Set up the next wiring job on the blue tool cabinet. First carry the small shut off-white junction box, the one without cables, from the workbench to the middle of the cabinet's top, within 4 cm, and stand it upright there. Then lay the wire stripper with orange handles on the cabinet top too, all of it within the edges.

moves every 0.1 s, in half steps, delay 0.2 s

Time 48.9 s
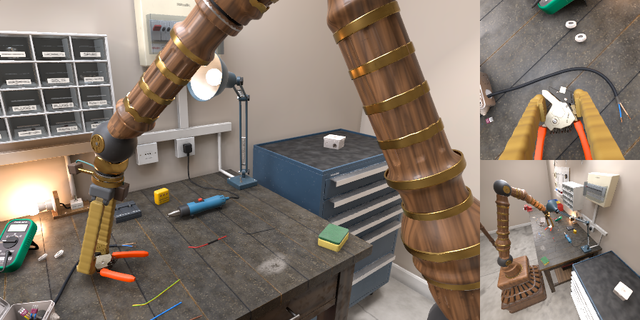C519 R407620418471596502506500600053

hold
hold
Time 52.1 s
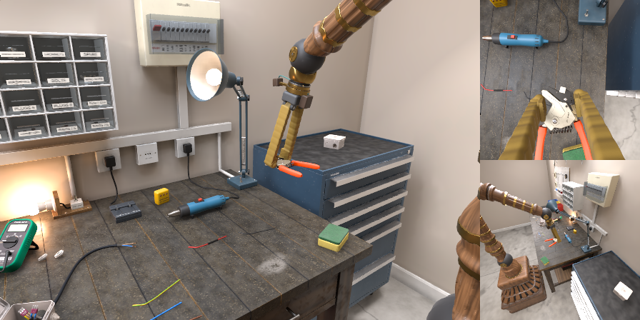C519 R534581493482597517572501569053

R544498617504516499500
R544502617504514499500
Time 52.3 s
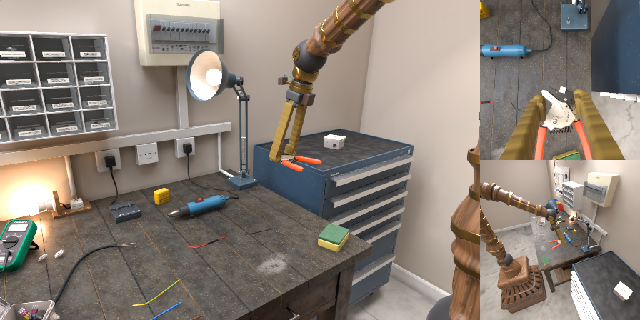C519 R539580506483597518576501565053

R545502619504512499500
R548502618504512499500
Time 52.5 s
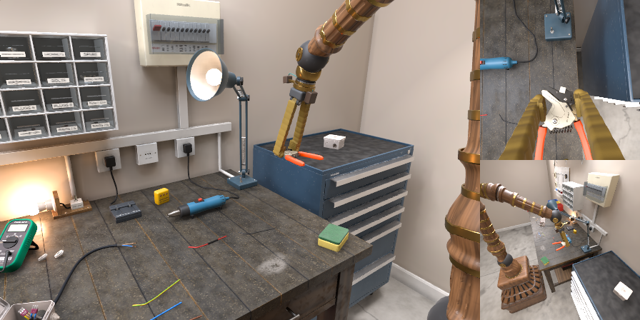C519 R544581518484597520579501561053

R548502616504512501500
R550502616504512501500
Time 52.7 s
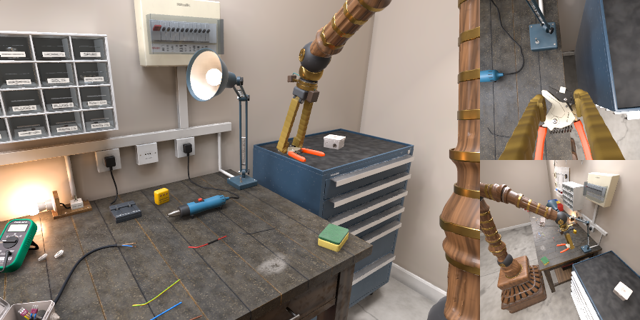C519 R549581531484596521582501558053

R552504617504512499500
R554506615504510499500
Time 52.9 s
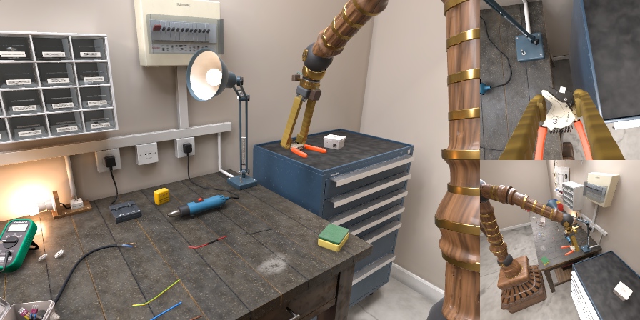C519 R554581543484596522584501554053

R555508613502510498500
R557510611502510498500
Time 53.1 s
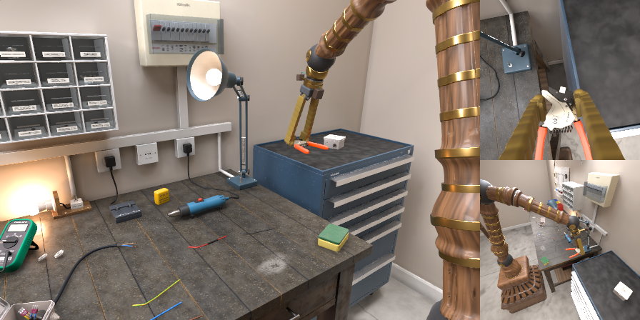C519 R560581556485596524586501551053

R557514611502510498500
R558520609502510500500
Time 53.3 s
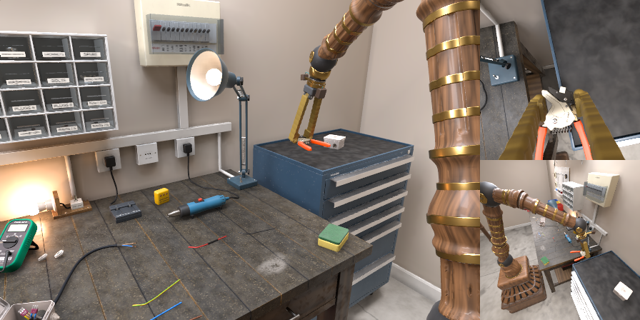C519 R566582568486596524588501548053

R560526606502510498500
R557534601504508499500
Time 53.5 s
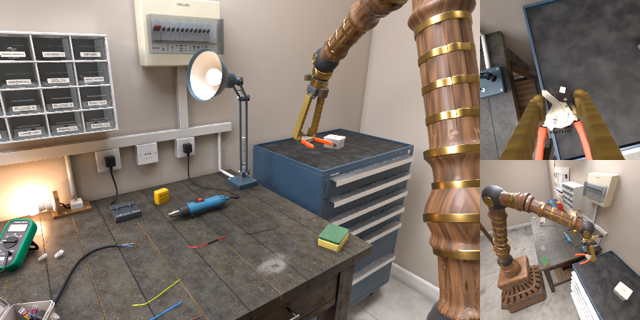C519 R573584580487596525589501545053

R554546595502508498500
R541560571502506498500
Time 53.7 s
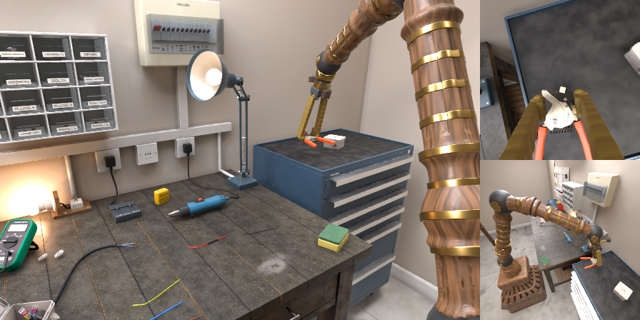C519 R579587591488596525591501542053

R527568546502504498500
R514558523
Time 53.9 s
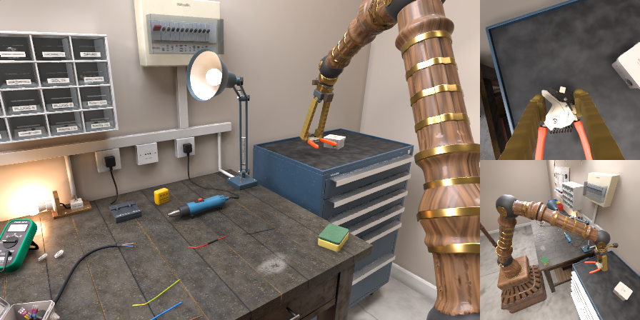C519 R585593601489596526592501539053

R503546507
R500530500
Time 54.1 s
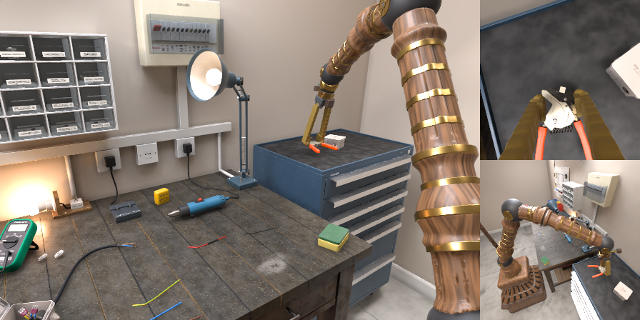C519 R588600605489596527592500538053

R500518498
R500508500
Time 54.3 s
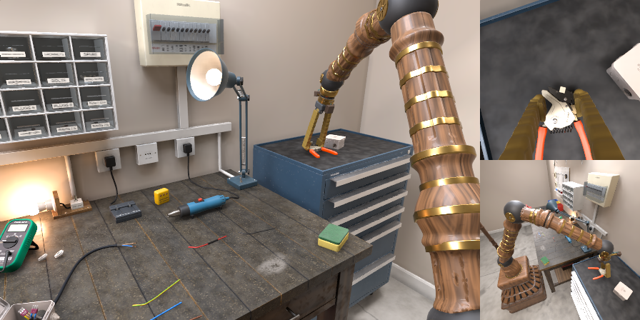C519 R588605605489596527592499538053

R500506500
hold
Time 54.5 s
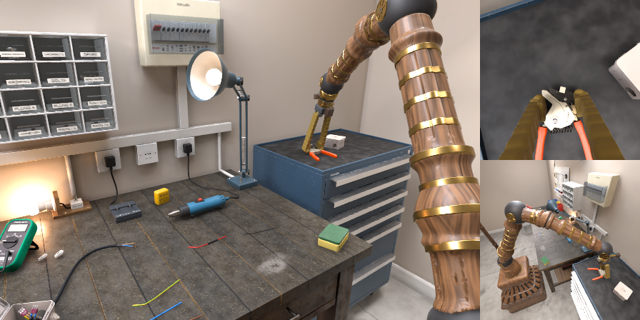C519 R588607605489596527592499538053

hold
R500498500500500500500
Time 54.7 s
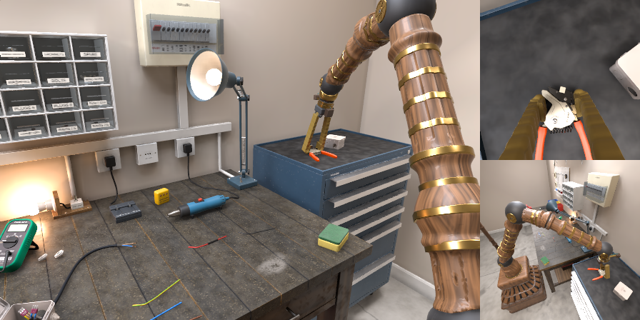C519 R588607605489596526592500538053

hold
hold
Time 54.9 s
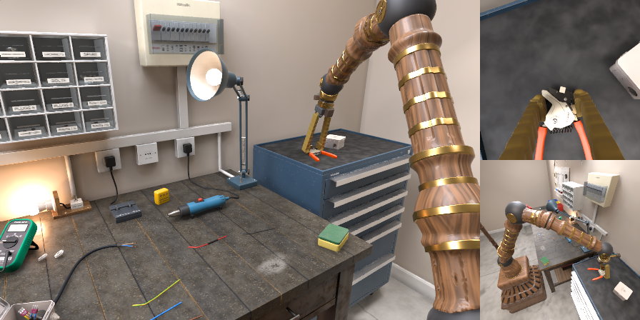C519 R588607605489596526592500538053

hold
hold
hold
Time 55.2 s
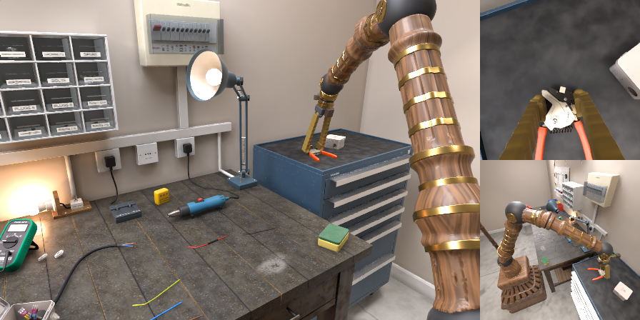C519 R588607605489596526592500538053

hold
hold
R500498500500500500527
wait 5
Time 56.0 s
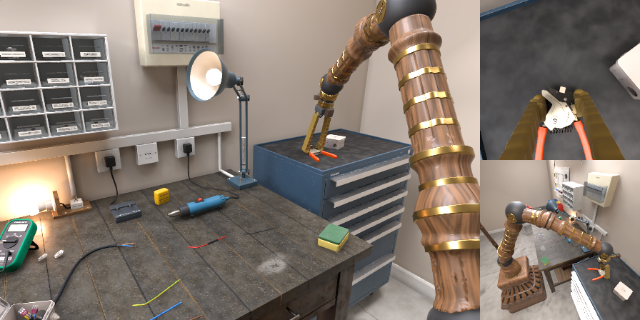C519 R588607605489596527592500538059

hold
hold
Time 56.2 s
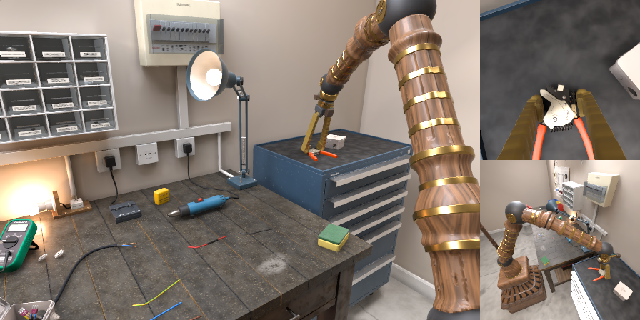C519 R588607605489596526592500538072

hold
R501492496
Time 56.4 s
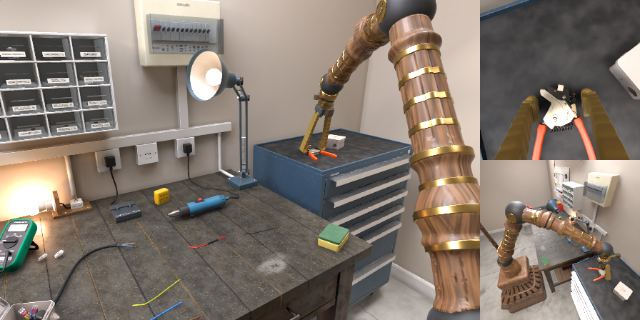C519 R588607605489596526592500538081

R502476492
R505452487
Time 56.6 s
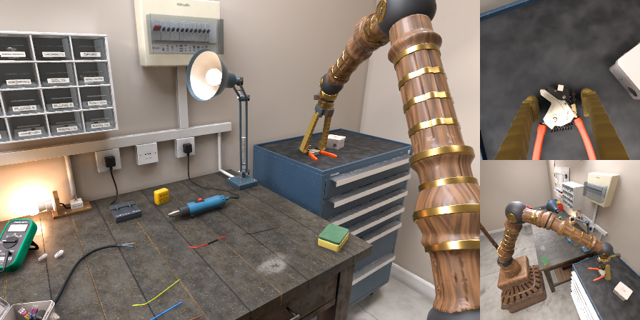C519 R588606605489596526592500538081

R508426479
R511410474500502500500
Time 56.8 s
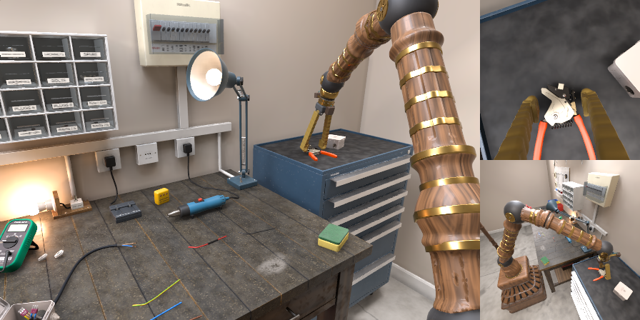C519 R588601604489596527592500538081

R512404472
R509416475500500500500
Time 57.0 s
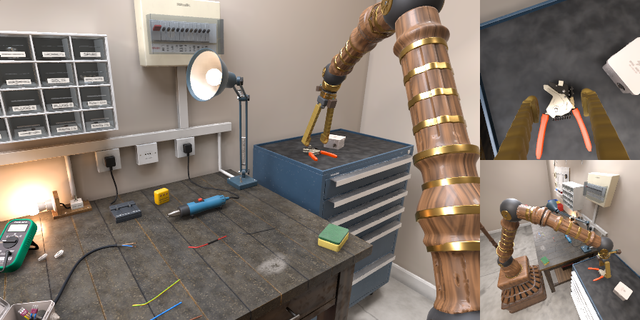C519 R590591601489596527593500538081

R508432481
R506460489
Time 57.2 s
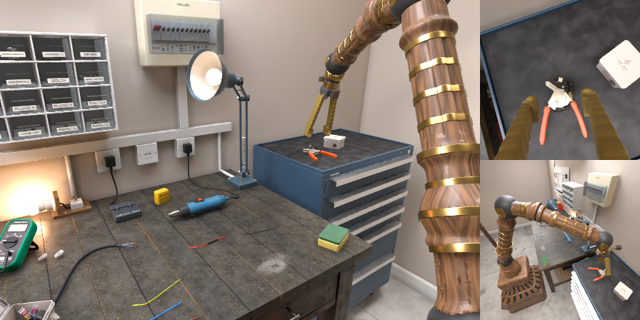C519 R591581598489596527593500538081

R503484496
hold
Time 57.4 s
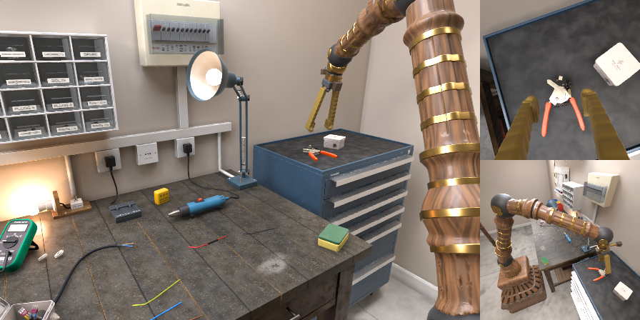C519 R591576597489596527593500538081

hold
hold
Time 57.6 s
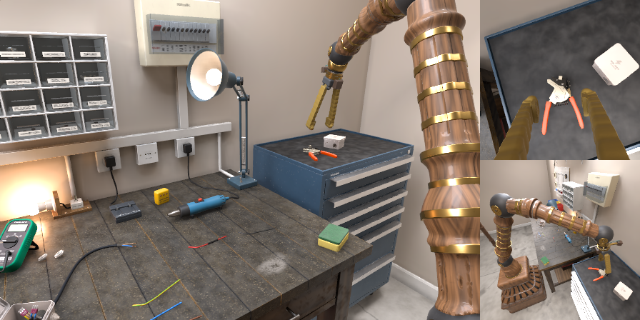C519 R591576597489596527593500538081

hold
hold
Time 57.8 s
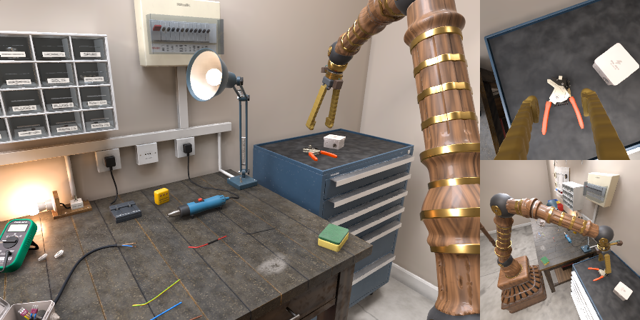C519 R591576597489596527593500538081

hold
hold
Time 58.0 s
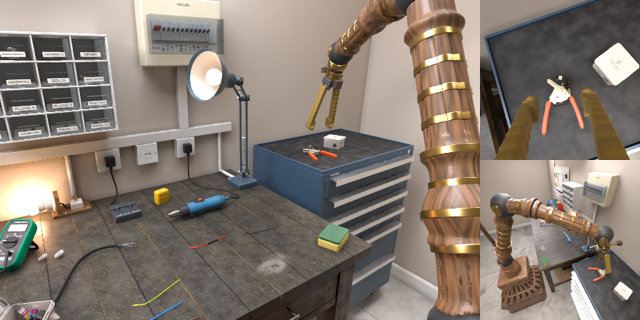C519 R591576597489596527593500538081

hold
hold
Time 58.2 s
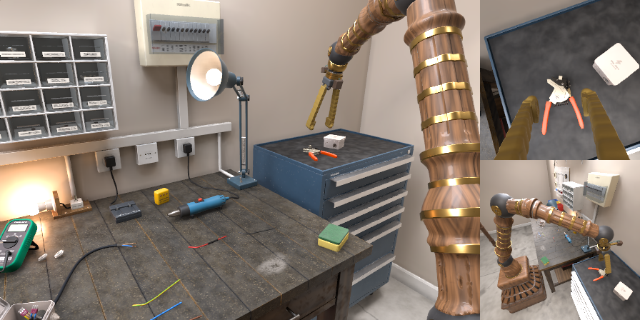C519 R591576597489596527593500538081

hold
hold
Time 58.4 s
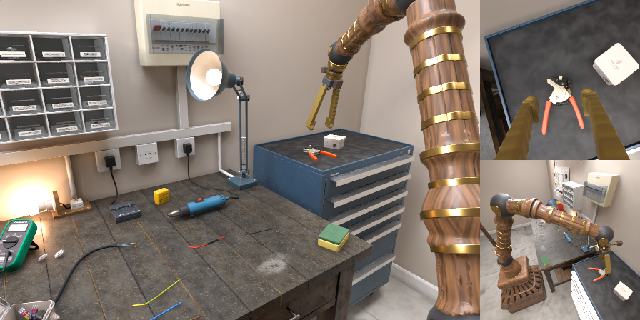C519 R591576597489596527593500538081

done
